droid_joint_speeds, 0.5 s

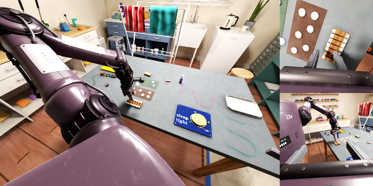R joints 27 68 -21 126 -43 55 -117, 339 -71 282, -28 96 -7, 96 28 1, 110. L joints 34 124 -57 128 -48 6 -114, 303 477 57, 20 2 -98, -64 -75 -15, 40. Torso joints 679. Camera 97 68 552, 38 58 -72, 84 -55 0

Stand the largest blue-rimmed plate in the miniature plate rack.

[0.00, 0.00, 0.00, 0.00, 0.00, 0.00, 0.00, 0.00, 0.22, 0.13, -0.29, 0.07, 0.37, -0.27, 0.42, 0.64, 0.000]
